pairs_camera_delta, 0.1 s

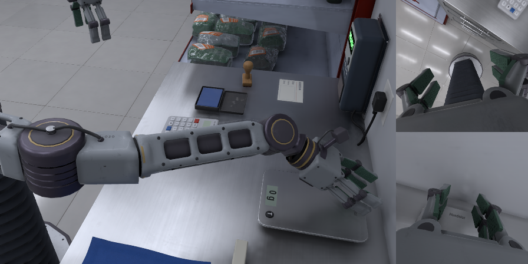R 342 122 803, 85 50 17, -20 61 -76, 60. L -282 -267 1050, 0 79 62, 54 52 -66, 112. Camera 1574, -1 -79 -62

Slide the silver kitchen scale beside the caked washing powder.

R: position x=+7 y=+3 z=-3 rotation rx=+0.4 ry=+0.2 rz=-0.3 | L: position x=+0 y=+0 z=+0
